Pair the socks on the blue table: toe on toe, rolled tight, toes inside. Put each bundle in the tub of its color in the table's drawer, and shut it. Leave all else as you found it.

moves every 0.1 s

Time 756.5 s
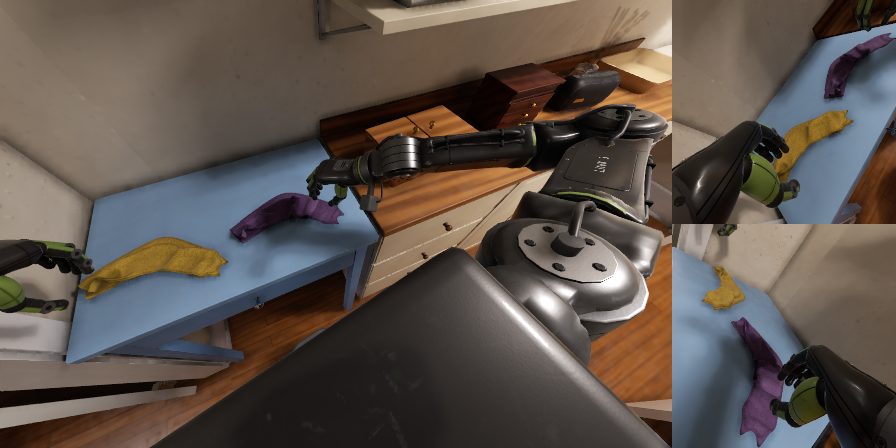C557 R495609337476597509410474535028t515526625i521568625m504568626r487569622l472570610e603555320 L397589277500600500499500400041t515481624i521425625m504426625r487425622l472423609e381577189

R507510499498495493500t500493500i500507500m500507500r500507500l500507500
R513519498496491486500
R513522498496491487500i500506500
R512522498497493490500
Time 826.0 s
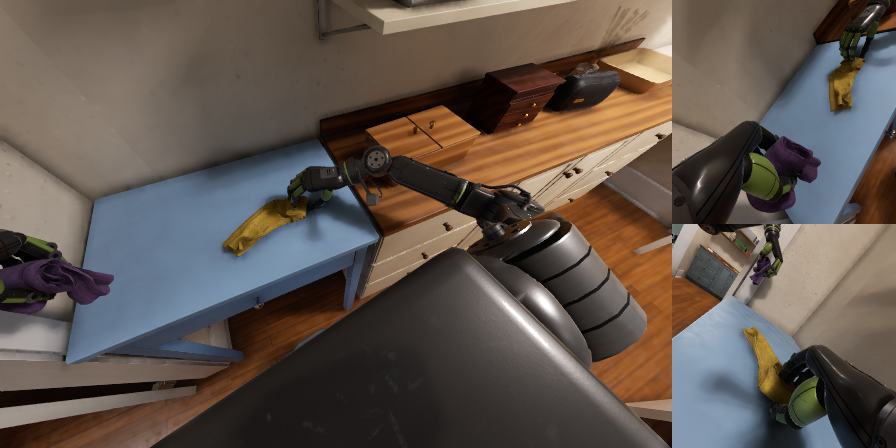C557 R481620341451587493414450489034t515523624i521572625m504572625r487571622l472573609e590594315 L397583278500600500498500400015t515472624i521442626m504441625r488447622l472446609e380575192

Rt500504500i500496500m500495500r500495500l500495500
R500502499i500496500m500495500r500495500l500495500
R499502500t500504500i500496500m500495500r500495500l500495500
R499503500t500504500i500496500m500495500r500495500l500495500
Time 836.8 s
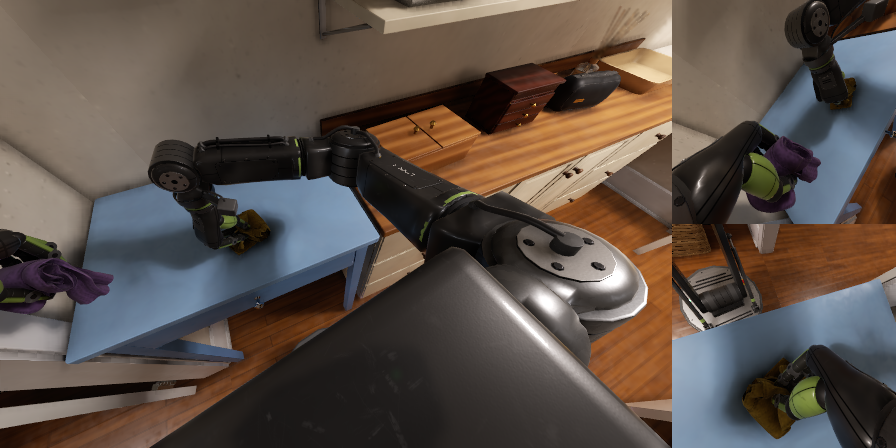C557 R446619318532581550458559431004t515533625i521552626m503553626r488547622l472549609e510572331 L397583278500600500498500400015t515472624i521442626m504441625r488447622l472446609e380575192

hold
R501501500500500500500
hold
R501501499
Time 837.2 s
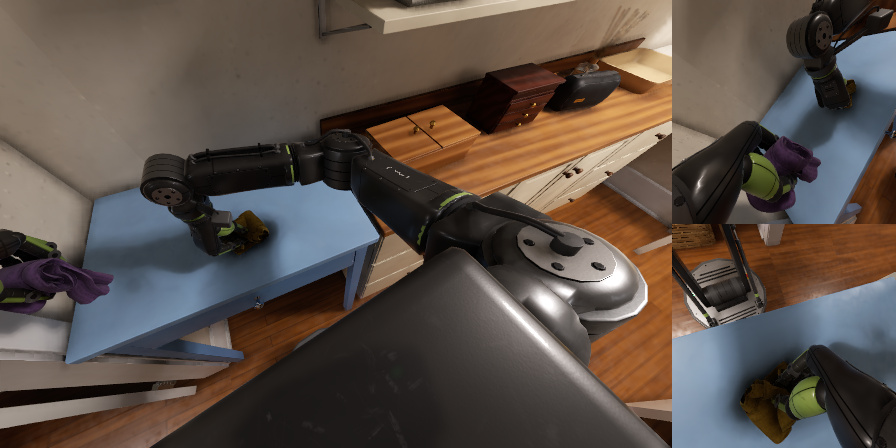C557 R445620317532579553459562433004t515533625i521552626m503553626r488547622l472549609e508572330 L397583278500600500498500400015t515472624i521442626m504441625r488447622l472446609e380575192

Rt501516495i499491497
R501500499t501511497i499497499m501500499r499505500l499505500
R500500498t500500498i500508500m500509499r500511500l499512501
R500499497t500493499i500515500m500513499r499522502l499520501
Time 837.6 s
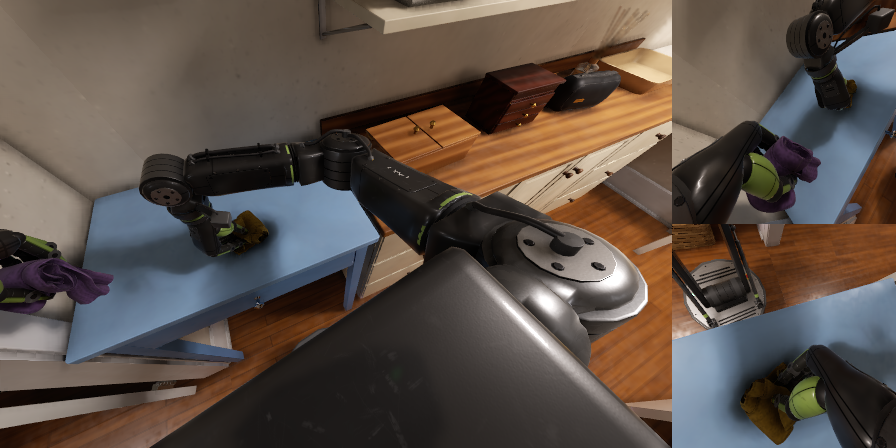C557 R445620316532579552459562433009t515533624i521556626m504558625r487555622l471557610e508572330 L397583278500600500498500400015t515472624i521442626m504441625r488447622l472446609e380575192

R500498497498500501500t500491499i500517500m500514499r500516500l500514500
R499495496496500503500t500491500i500511499r500510499l501506499e501496502
R498492496494500504500t500496500i500504499m500504500l501504499
R499487498489500507500t500499500i500500499
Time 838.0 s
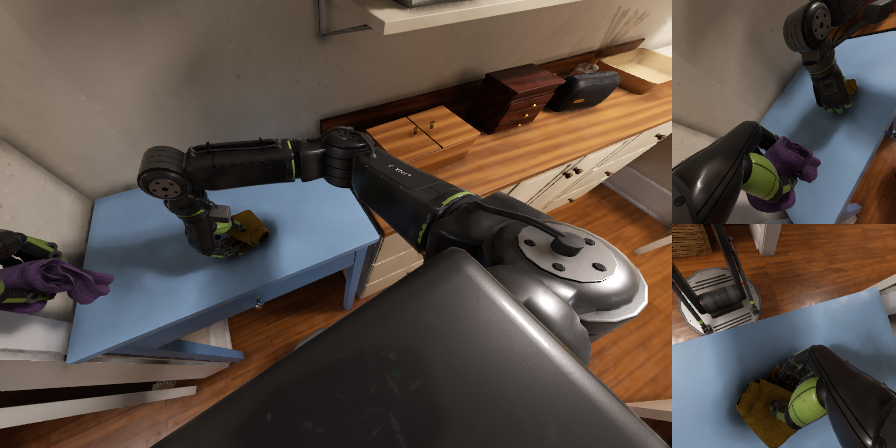C557 R444617315528584546457554428030t515524624i521569625m504569625r487569622l472569609e508571331 L397583278500600500498500400015t515472624i521442626m504441625r488447622l472446609e380575192

R502484501484500510500t500501500i500499500
R507483508480500512500
R511484516477500514500
R515488524475501516500
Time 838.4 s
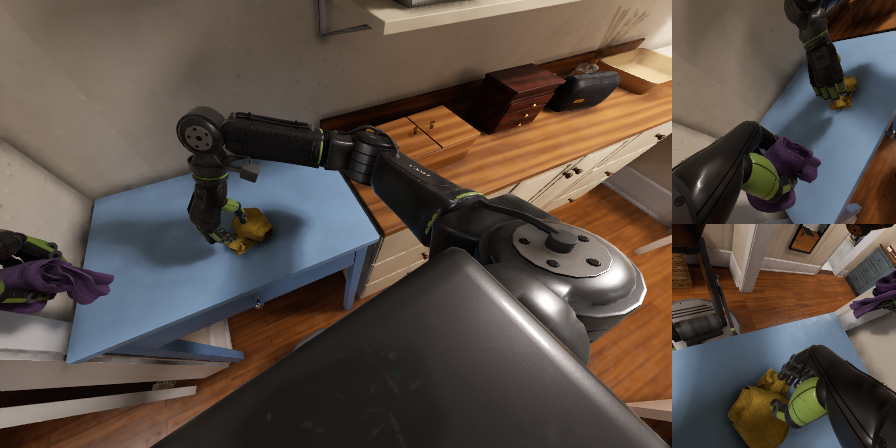C557 R446610318510598516449519416029t515525624i521568625m504569625r487569622l472571609e520575335 L397583278500600500498500400015t515472624i521442626m504441625r488447622l472446609e380575192

R519493530474501516500
R522497533474500516500
R521500531476500515500
R513501519485500509500
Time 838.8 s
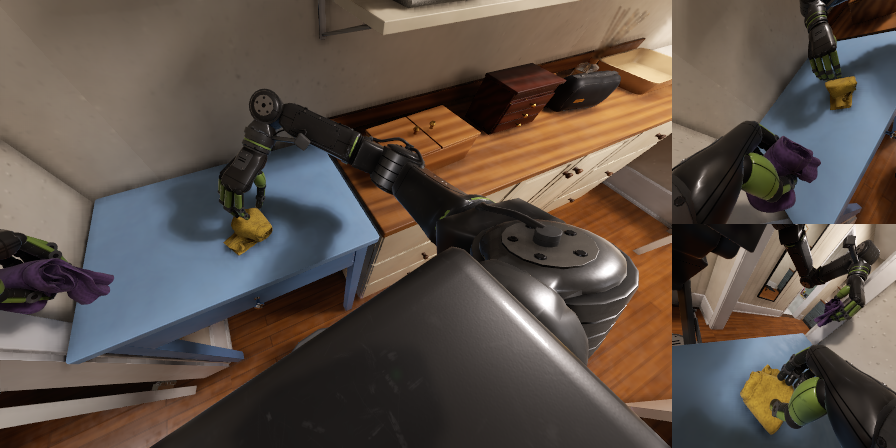C557 R453608330488597479449476417029t515525624i521568625m504569625r487569622l472571609e535583336 L397583277500600500498500400015t515472624i521442626m504441625r488447622l472446609e380575192

R505502506495500503500
hold
hold
hold
hold
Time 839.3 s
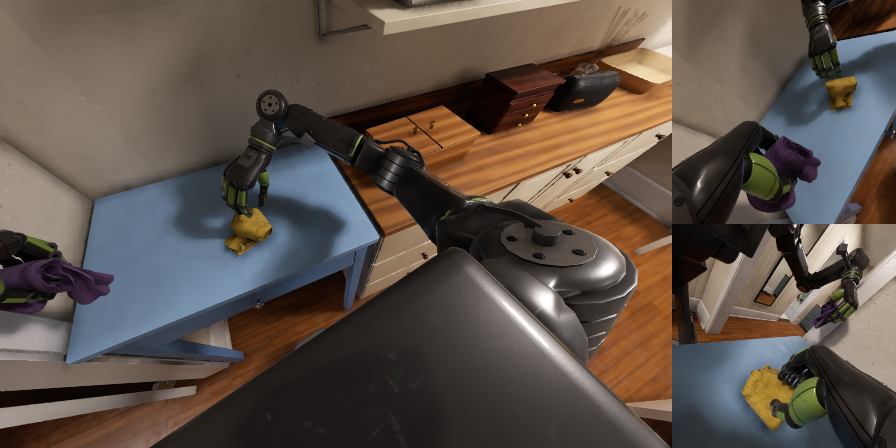C557 R453608330487597478450474418029t515525624i521568625m504569625r487569622l472571609e536584336 L397583278500600500498500400015t515472624i521442626m504441625r488447622l472446609e380575192

hold
R504507502493507505500t500493500i500507500m500507500r500507500l500507500
R507513504486513510500
R508518504487513510500
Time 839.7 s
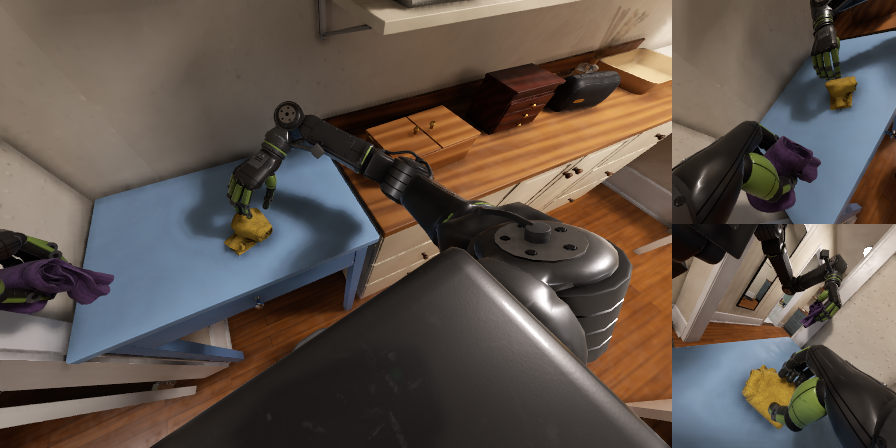C557 R454611331475591468443459428040t515519624i521574625m504575625r487575622l472577609e541589333 L397583278500600500498500400015t515472624i521442626m504441625r488447622l472446609e380575192

R505520502490510508500
R502522499494505505500
R500522498497502502500
R500514498
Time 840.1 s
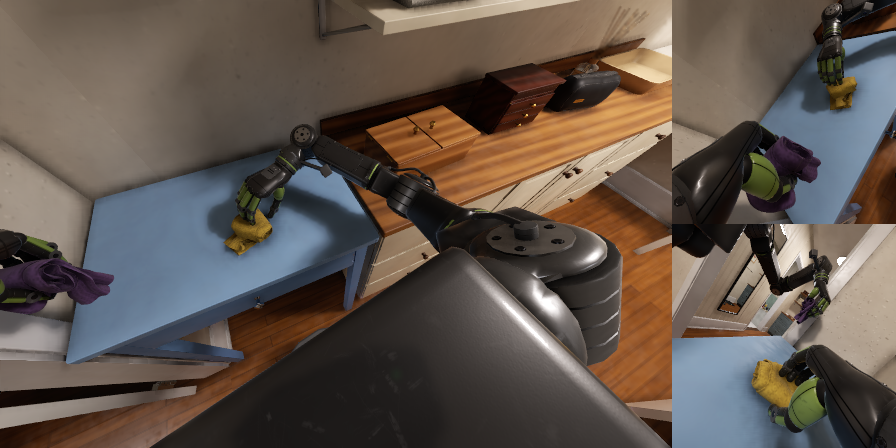C557 R454620331467586462441450436043t515518624i521575625m504576625r487576622l472577609e545596329 L397583278500600500498500400015t515472624i521442626m504441625r488447622l472446609e380575192

hold
hold
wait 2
R500502499t500505500i500495500m500496500r500495500l501495500
hold
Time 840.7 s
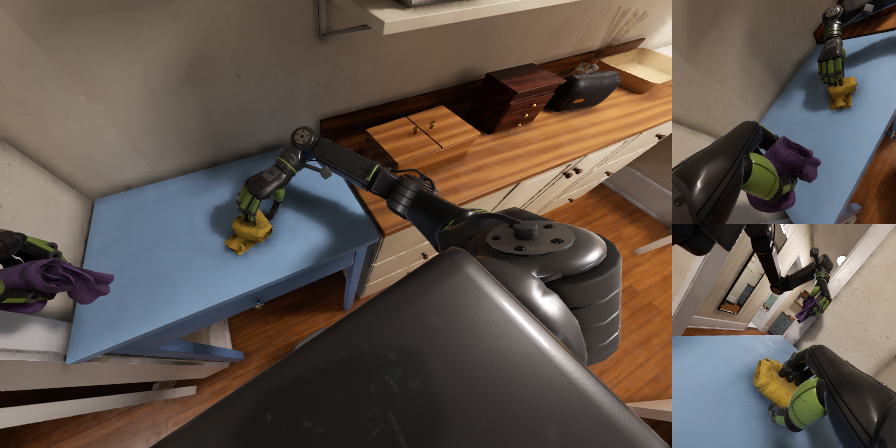C557 R454620331467587462441450436038t515520624i521573625m504574625r487573622l472575609e545597329 L397583278500600500498500400015t515472624i521442626m504441625r488447622l472446609e380575192

R500502499i500495500m500496500r500495500
R500502499t500504500i500495500m500496500r500495500l500496500
R500503499i500495500m500496500r500495500l500496500
R500503499t500503500i500495500m500496500r500495500l500495500
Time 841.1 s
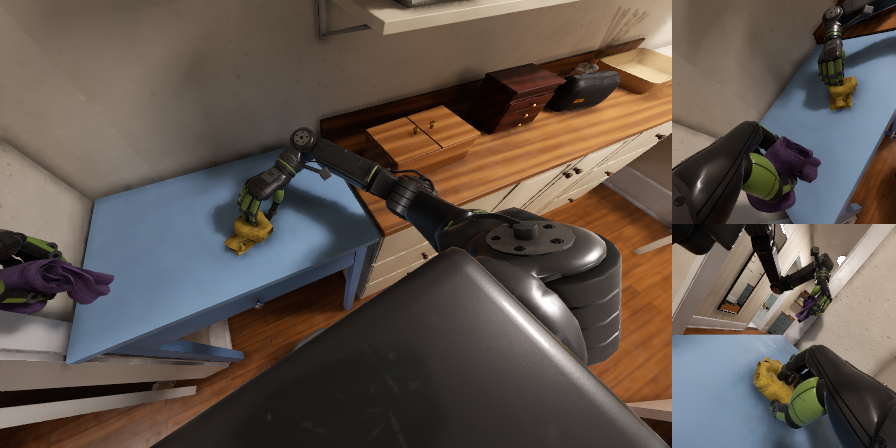C557 R454621331467587462441450436029t515525624i521567626m504569625r487567622l473570609e545597328 L397583278500600500498500400015t515472624i521442626m504441625r488447622l472446609e380575192

R500503498t500503500i500494500m500496500r500495500l500495500
Rt500503500i500494500m500496500r500495500l500495500
R500503499t500503500i500494499m500496500r500495500l500495500
R500503499t500504500i500493499m500496500r500495500l500495500
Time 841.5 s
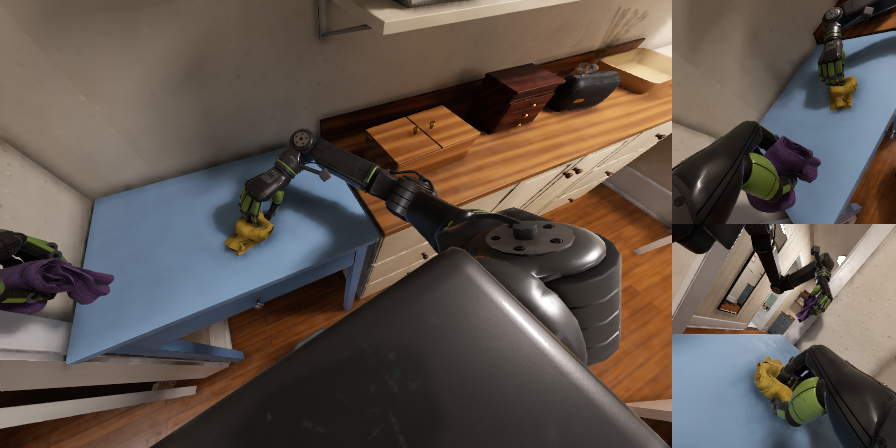C557 R454621330467587462441450436020t516528624i521562626m504564625r487561622l473563609e545597328 L397583278500600500498500400015t515472624i521442626m504441625r488447622l472446609e380575192

R500503498m500496500r500495500l500495500
R500503498t499504500i500495500m500496500r500495500l500494500e502499501
R500504498t499504500i500494500m500495500r500495500l500494500
R500504499t500504500m500495500r500495500l500494500
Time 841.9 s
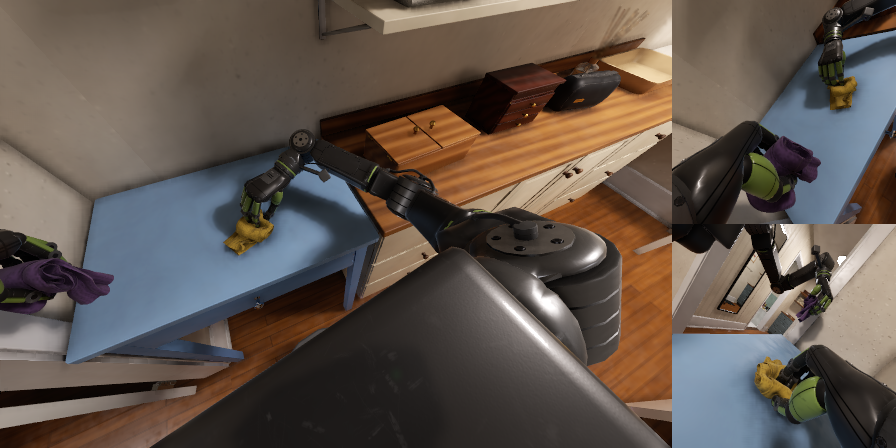C557 R453621330467587462441450436013t515531624i522559627m504559625r487555622l472556610e545597329 L397583278500600500498500400015t515472624i521442626m504441625r488447622l472446609e380575192

R499504498t500505500i499492499m500495500r500494500l500494500
R499505497t500506500i499497499m500494500r501494500l500494500
Rt500501500m500494500r501495500
R500504498502500499500t500501499m500493499
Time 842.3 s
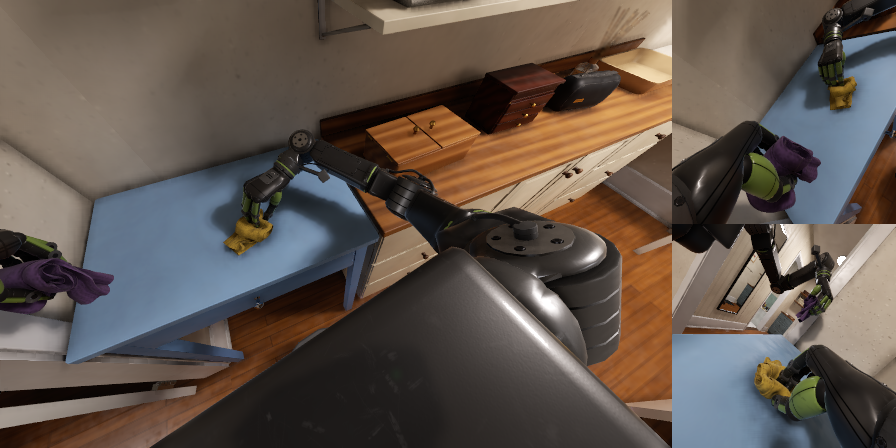C557 R453621330467587463441450436011t515532625i521558626m503556627r488548622l472550610e544597329 L397583278500600500498500400015t515472624i521442626m504441625r488447622l472446609e380575192

R498497496508500493500m501492499
R496490494513499487500t500508498i500495498m501497498r500500499
R494485493516499485500t501514497i500493498m501497498l500501500
R493484492517499485500t501517495i500492497m500497497
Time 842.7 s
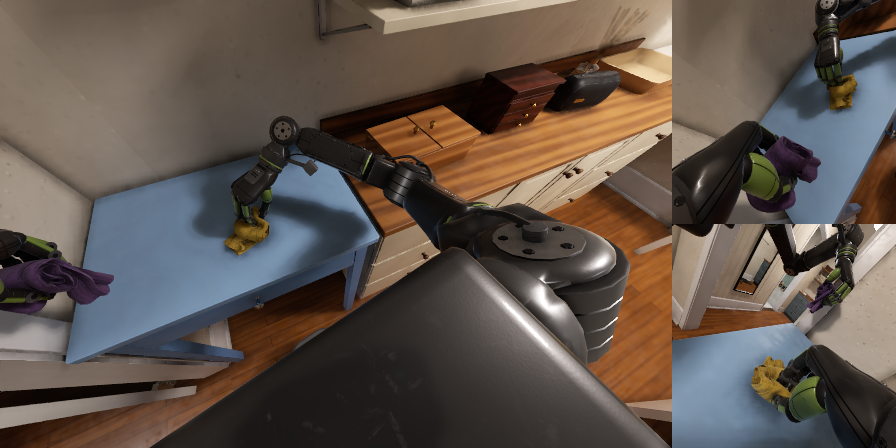C557 R452617328484597481435476428008t515532625i521556626m504554626r488548621l472550610e542591333 L397583278500600500498500400015t515472624i521442626m504441625r488447622l472446609e380575192

R491485490517499485500t501516496
R488487487517499485500
R485490482517498485500
R484494479517498485500
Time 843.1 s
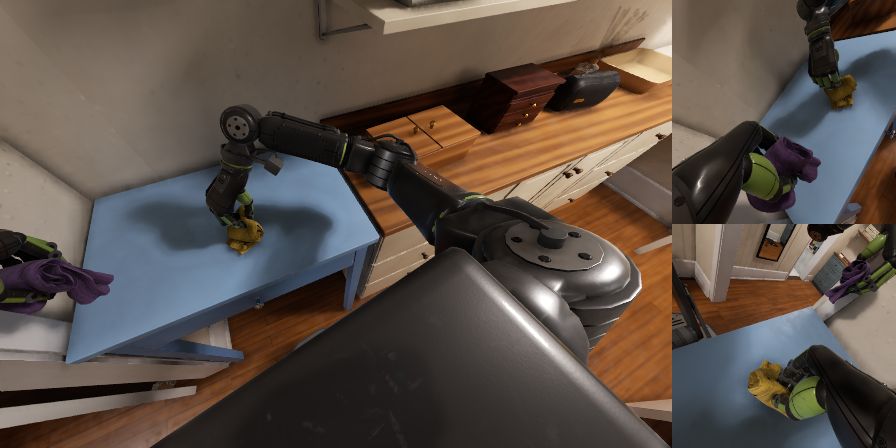C557 R447612323508599508435511425007t515533625i522555625m504554626r488548621l472550610e531580336 L397583278500600500498500400015t515472624i521442626m504441625r488447622l472446609e380575192

R483498478517498486500l500499500
R483502478517498486500
R483508477517498486500
R484513477516498486500i499493498
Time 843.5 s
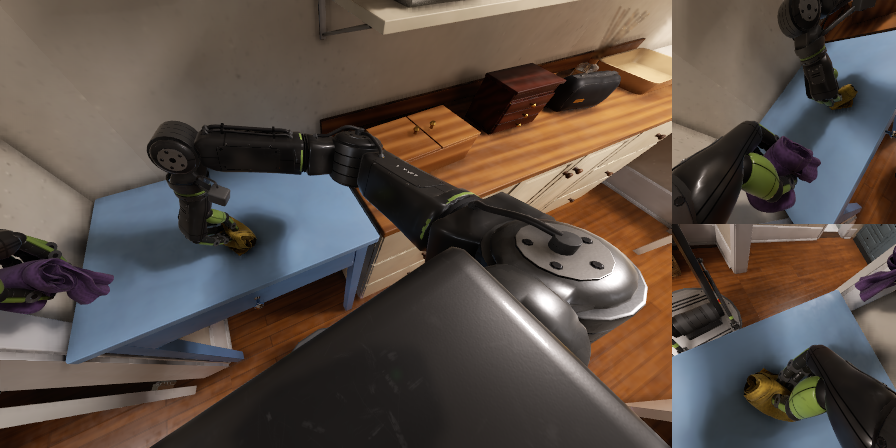C557 R441613315526592531442540429006t515533625i522555625m504553626r488548621l472549610e512572332 L397583278500600500498500400015t515472624i521442626m504441625r488447622l472446609e380575192

R485519478515498487500e459486479
R486522480514498490500t501515495e465484480
R492514488509498494500i499492497r500499500e480489487
R499505496
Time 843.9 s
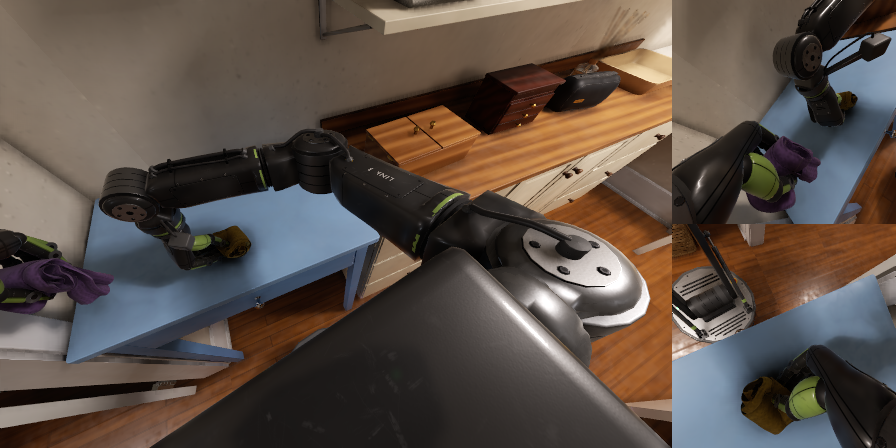C557 R435620308539578549452562438006t515533625i521555626m503553626r488548621l472549610e497567324 L397583278500600500498500400015t515472624i521442626m504441625r488447622l472446609e381575192

hold
hold
hold
hold
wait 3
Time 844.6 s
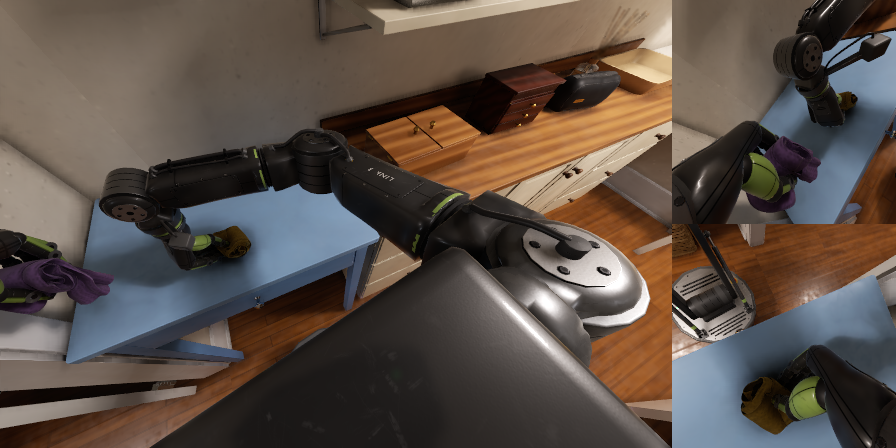C557 R435620308538579548452562438006t515533625i521555626m503553626r488548621l472549610e497567324 L397583278500600500498500400015t515472624i521442626m504441625r488447622l472446609e380575192

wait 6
R501501499t501515496i500493498l500501500
R500500498t500508497i500499499m501502499r499506501l499505500
R499499498499500501500t500498499i500508500m500510500r499514501l498517501
R499498498t500493500i500513500m500513500r500518501l500518500
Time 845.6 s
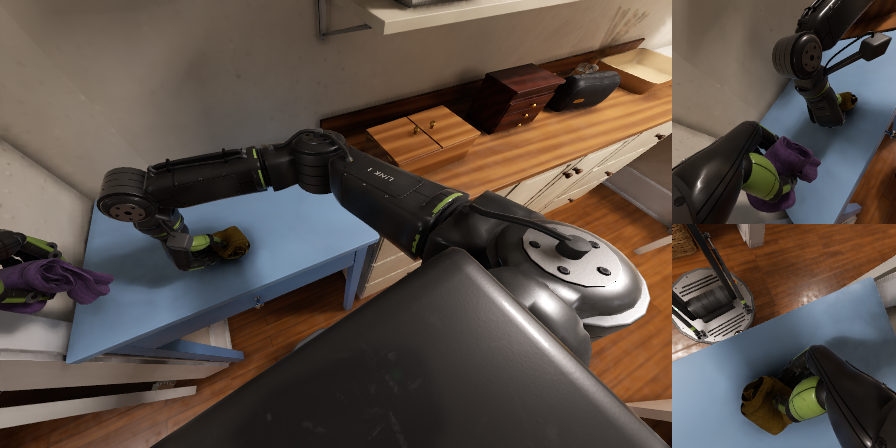C557 R435619308538579548452561437013t515532624i521560626m504560625r487557622l471560610e497567324 L397583278500600500498500400015t515472624i521442626m504441625r488447622l472446609e380575192

R499496497497500503500t500491500i500512500m500512500r501512499
R498492496494500505500t500492500m500507500r501509499l501507499e507493507
R499487498490500508500t500497500i500502500m500502500l501504499e512491512
R501482501486500512500e522498517
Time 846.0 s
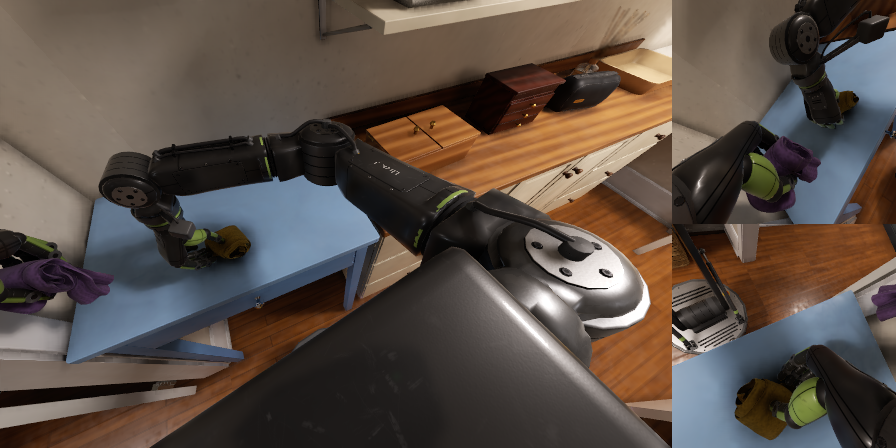C557 R433615306530588538447548430030t515524625i521569626m504569625r488569621l472570609e500565327 L397583278500600500498500400015t515472624i521442626m504441625r488447622l472446609e380575192

R507480507481501515500t500501500e534508521
R513480515478501517500
R519481523477500518500
R523483528476500519500e551529512
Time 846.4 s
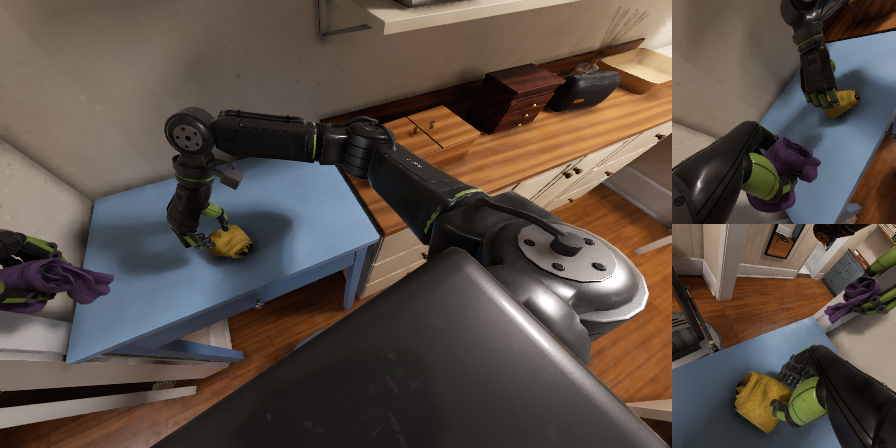C557 R438606312505600506439508421029t515525624i521569626m504568625r488569621l473571609e518570336 L397583278500600500498500400015t515472624i521442626m504441625r488447622l472446609e380575192

R525485530475500519500
R525488529477500518500
R516494519486501511500
hold
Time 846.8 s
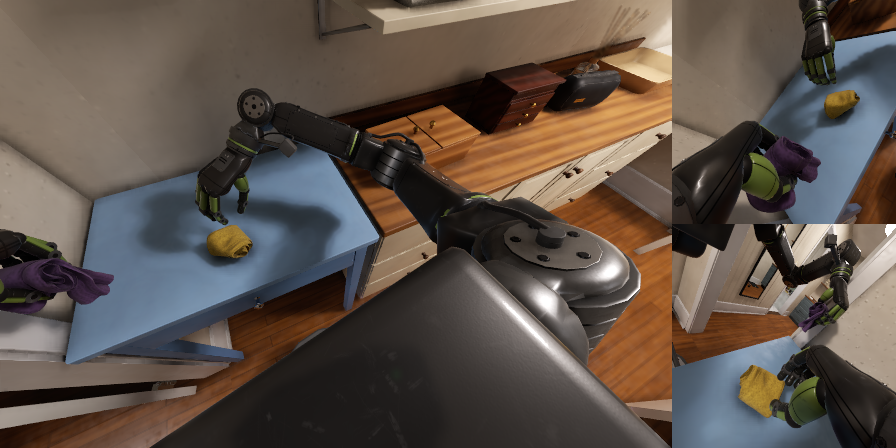C557 R445601321484596479440474424029t515525624i521569626m504568625r488569621l473571609e534581337 L397583277500600500498500400015t515472624i521442626m504441625r488447622l472446609e380575192

R500501499
hold
hold
hold
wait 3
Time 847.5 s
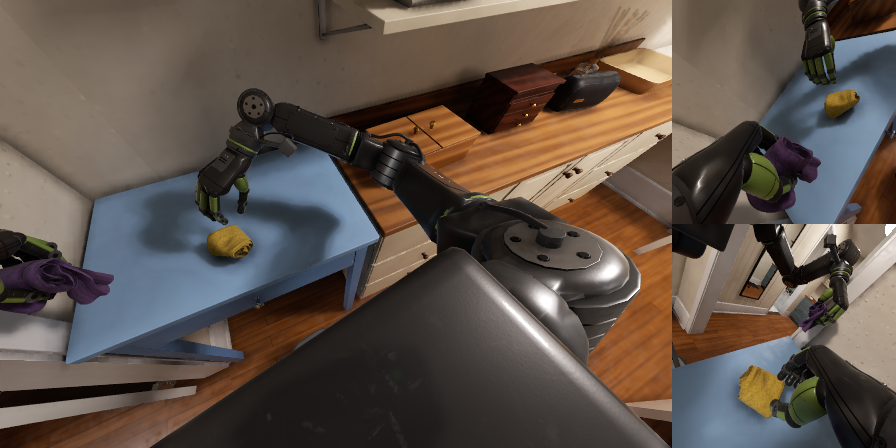C557 R445602321485597479440474424029t515525624i521569626m504568625r488569621l473571609e535581337 L397583278500600500498500400015t515472624i521442626m504441625r488447622l472446609e380575192

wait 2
B499501500
B497501499
B496502498
B495502498
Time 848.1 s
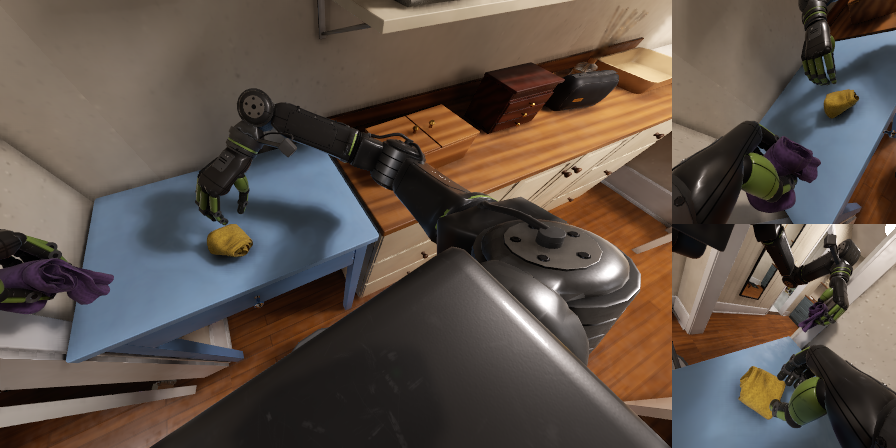C557 R445602321485597479440474424029t515525624i521569626m504568625r488569621l473571609e534581337 L397583277500600500498500400015t515472624i521442626m504441625r488447622l472446609e380575192

B494503498
B493503498
B492503497
B491504497
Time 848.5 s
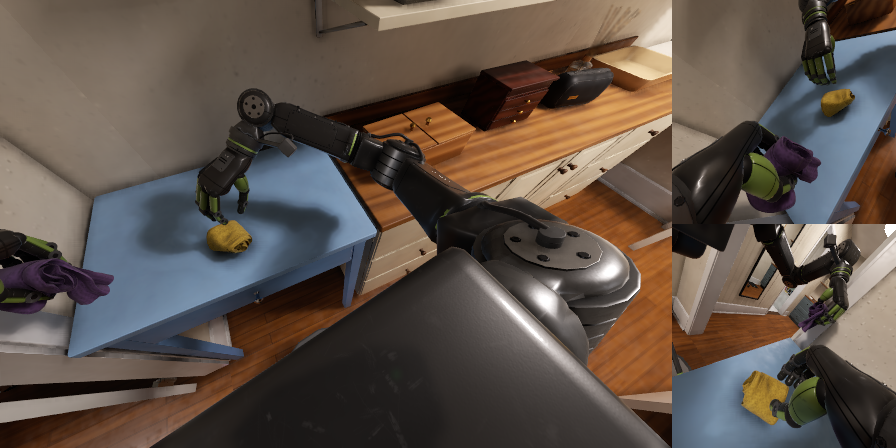C557 R445602321485597479440474424029t515525624i521569626m504568625r488569621l473571609e535581337 L397583278500600500498500400015t515472624i521442626m504441625r488447622l472446609e380575192

B491504496
B491504496
B491504497
B491504497
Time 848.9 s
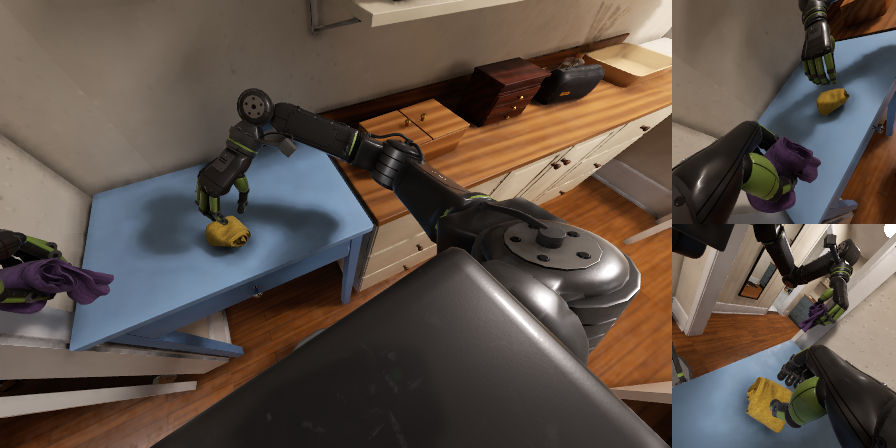C557 R445602321485597479440474424029t515525624i521569626m504568625r488569621l473571609e535581336 L397583278500600500498500400015t515472624i521442626m504441625r488447622l472446609e380575191

B491504497
B492504497
B493503497
B494503498
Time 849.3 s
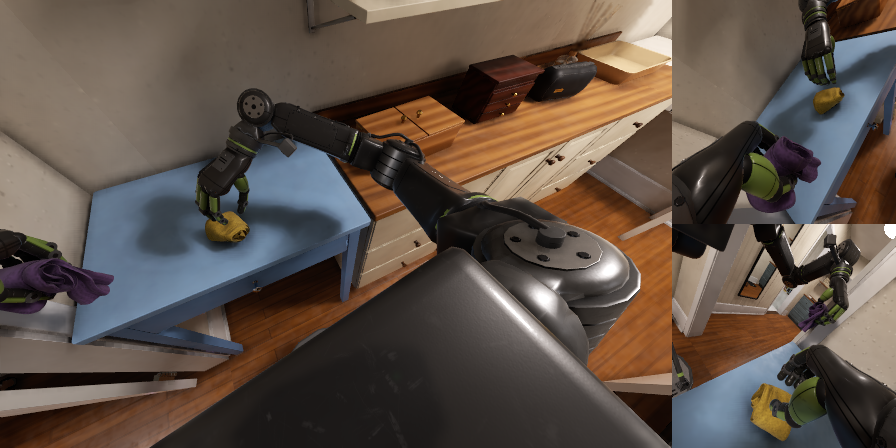C557 R445602321485597479440474424029t515525624i521569626m504568625r488569621l473571609e535581337 L397583278500600500498500400015t515472624i521442626m504441625r488447622l472446609e380575192

B495502498
B496502499
hold
B499500499
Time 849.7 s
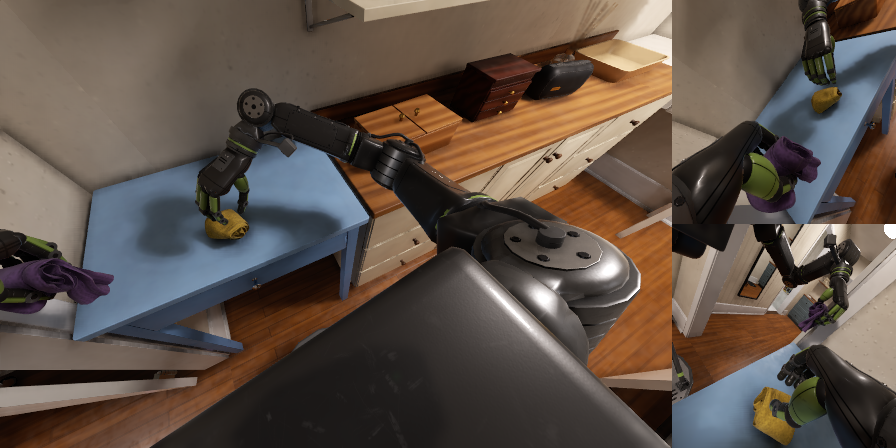C557 R445602321485597479440474424029t515525624i521569626m504568625r488569621l473571609e534581337 L397583278500600500498500400015t515472624i521442626m504441625r488447622l472446609e380575192

B494502497
B483508494
B470514489
B459519485
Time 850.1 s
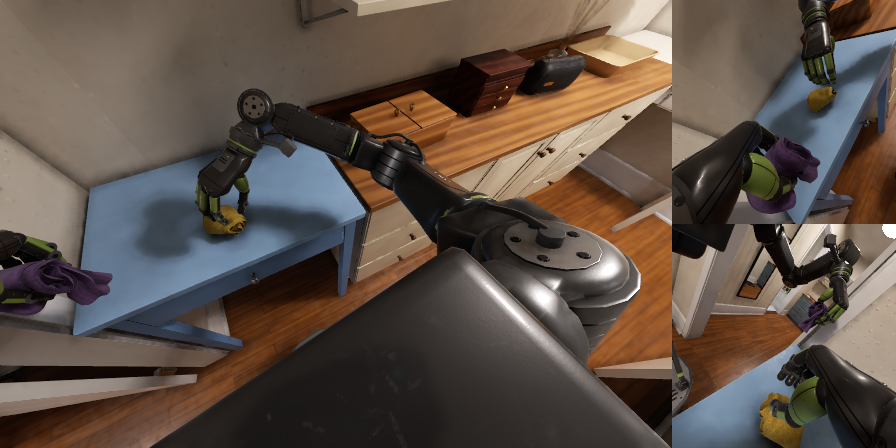C558 R445602320485597479440474424029t515525624i521569626m504568625r488569621l473571609e536581333 L397583277500600500498500400015t515472624i521442626m504441625r488447622l472446609e380575188

B451522483
B448524481
B450524481
B455521483
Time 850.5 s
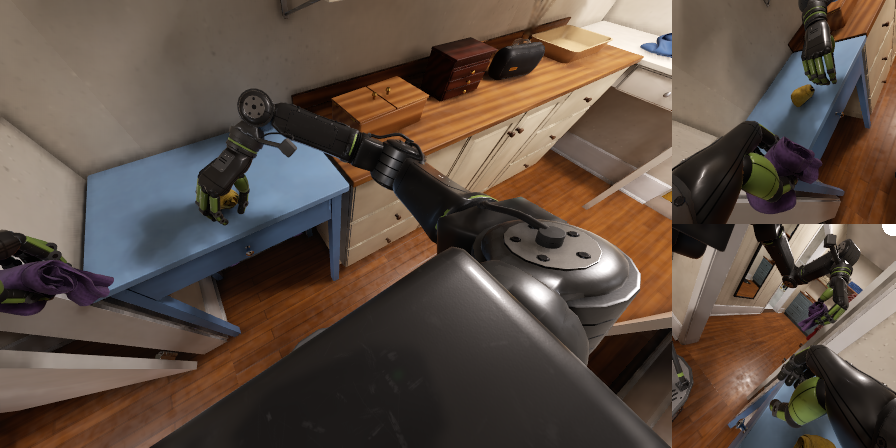C557 R445601321484597479440474424029t515525624i521569626m504568625r488569621l473571609e534581337 L397583278500600500498500400015t515472624i521442626m504441625r488447622l472446609e380575192

B463517486
Lr500501500 B474512490
B487506495
hold
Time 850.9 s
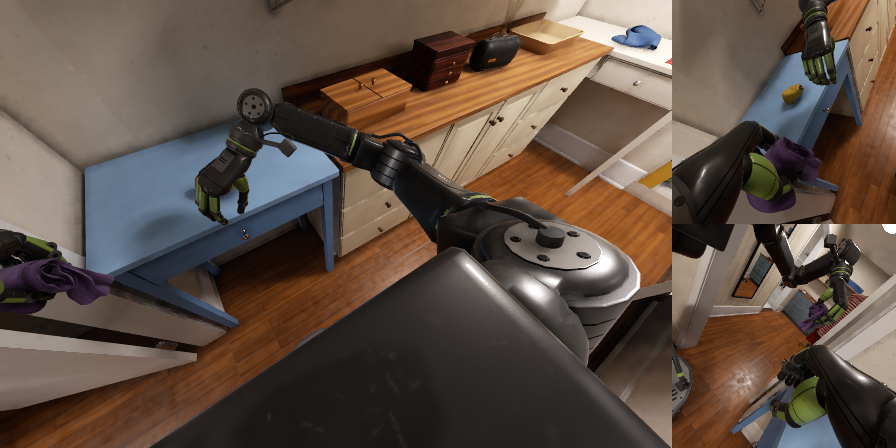C557 R445601321484597480440475424029t515525624i521569626m504568625r488569621l473571609e534581338 L397582278500600501498501400015t515472624i521442626m504441625r487448622l472446609e380575193

hold
hold
hold
hold
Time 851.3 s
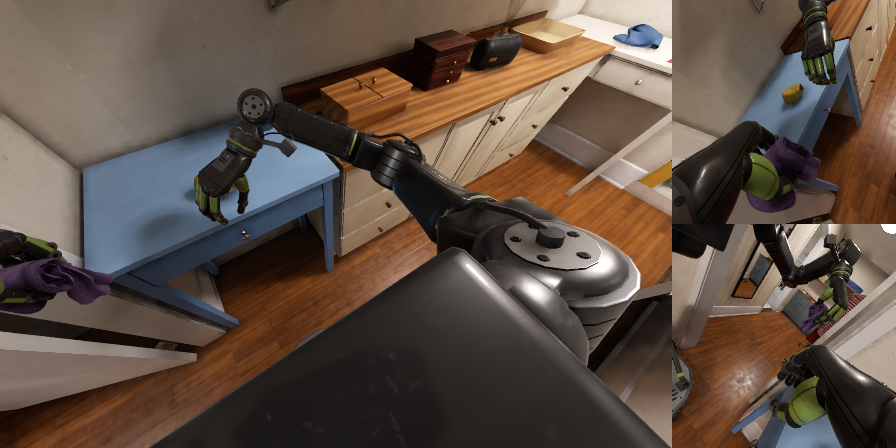C557 R445602321485597479440474424029t515525624i521569626m504568625r488569621l473571609e535581336 L397583277500600500498500400015t515472624i521442626m504441625r487448622l472446609e380575192

hold
hold
hold
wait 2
Re503490505
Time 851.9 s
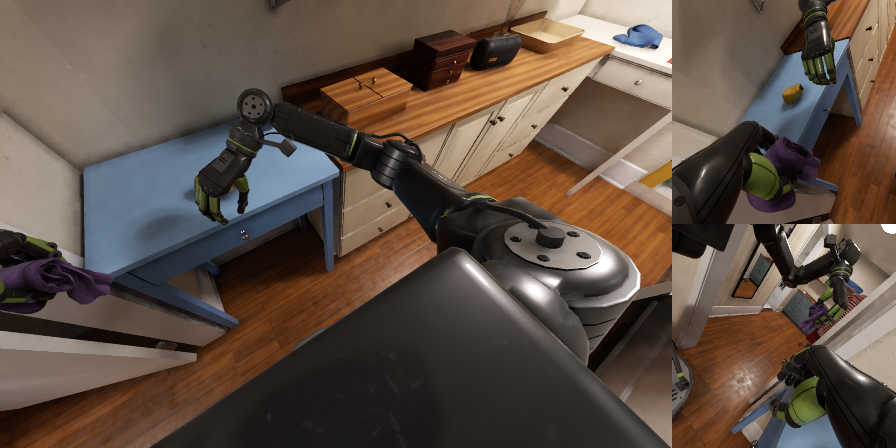C557 R445602321485597479440474424029t515525624i521569626m504568625r488569621l473571609e535581337 L397583278500600500498500400015t515472624i521442626m504441625r487448622l472446609e380575192

Re506480509
R501500500e507477509
Re506477508
R501500500e505476507
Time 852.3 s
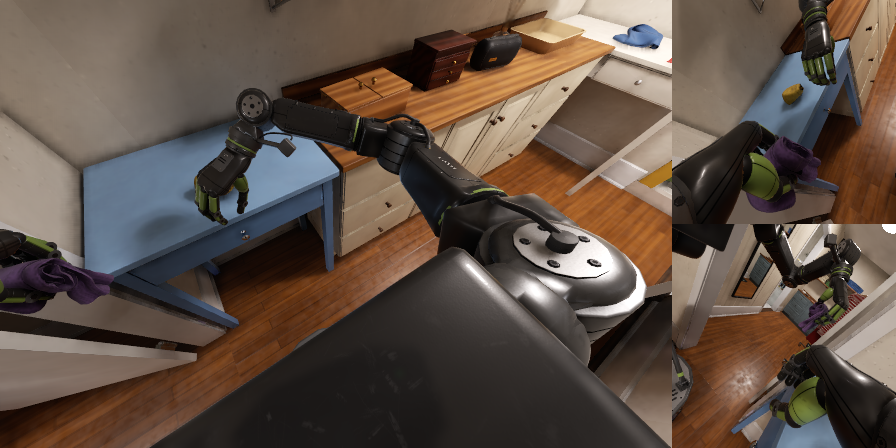C557 R445602321485597479440474424029t515525624i521569626m504568625r488569621l473571609e537571341 L397583278500600500498500400015t515472624i521442626m504441625r487448622l472446609e380575192

Re503476506
R501500500500501501500t500497500i500503500m500503500r500503500l500503500e504478505
R503505497500510504500t500495500i500505500m500505500r500505500l500505500e519494503 L503503504500501500500
R505510494499520508500t500496500 L506506510
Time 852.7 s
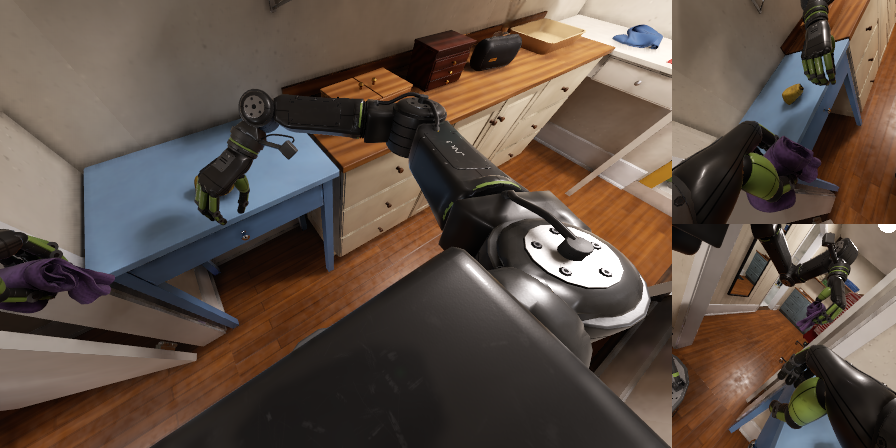C557 R445602321481596480436473428034t515523624i521571626m504571625r488572621l473574609e542564343 L397583278500600500497500400015t515472624i521442626m504441625r487448622l472446609e380576193

R507513492498526510500 L509507514500502500500
R507513491498527510500 L508507514
R505510492499521509500 L506506510500501501500
R503506494499515506500e516494499 L504504506500501501500
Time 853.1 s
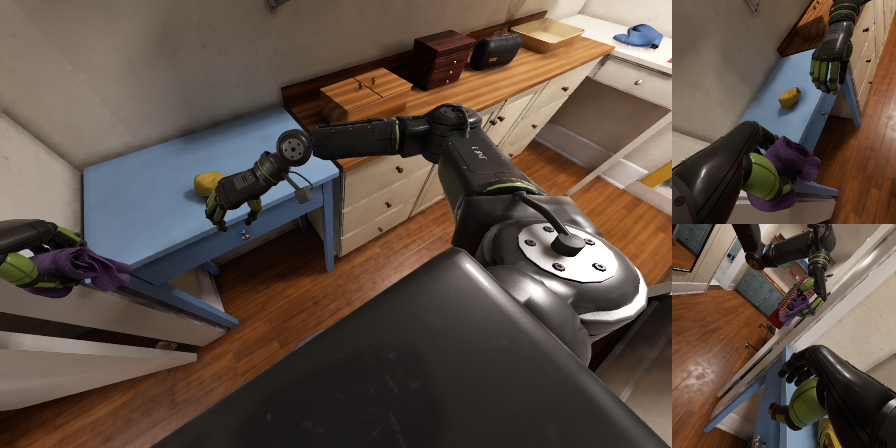C557 R446607317462592488419461456038t515521624i521574626m504573625r488574621l473576609e557567342 L400586284500600500495500400015t515472624i521442626m504441625r487448622l472446609e380579199

R502505495499512505500e510488501 L503503505500501500500
R502505495499510505500e507490501 L503503505
R503506494499510504500e508507497 L503503505500501500500
R503507493499511504500e511529491 L504504505
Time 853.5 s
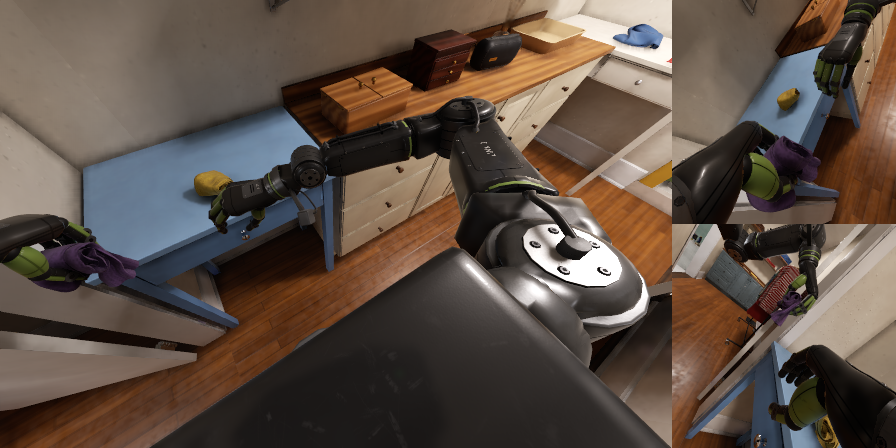C557 R447609316456589493416456469038t515521624i521574626m504573625r488574621l473576609e562565341 L401587286500600500494500400015t515472624i521442626m504441625r487448622l472446609e381580202

R503508494499513505500 L504504506501501500500
R503508496499514505500 L504504506
R503508496500515505500 L504504507500501500500
R503510493500517506500 L505505508500502500500
